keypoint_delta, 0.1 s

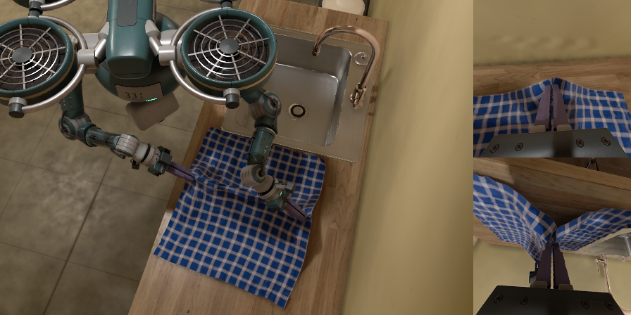R -151 1340 590, 74 66 -15, 18 1 98, 3. L 201 1340 455, 68 66 -31, -32 -12 -94, 3. Camera 1458, 0 90 44, 100 0 0

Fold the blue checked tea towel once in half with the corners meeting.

R487458485512483490514483498 L495458496503481476508486483
